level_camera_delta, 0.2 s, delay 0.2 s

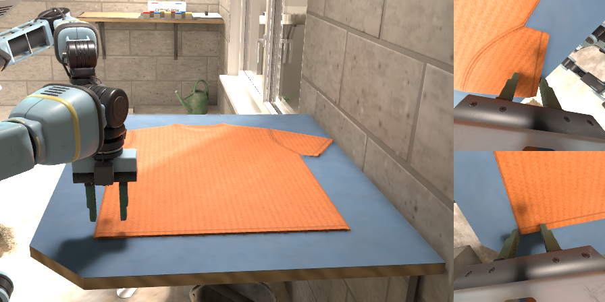R -208 459 876, 0 100 1, 99 0 13, 44. L -359 454 1324, 1 100 0, -84 1 -54, 44. Base. Camera 1302, 1 35 94, 100 -3 0

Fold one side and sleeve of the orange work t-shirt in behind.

R501504500 L490510507500486500500 B500500500
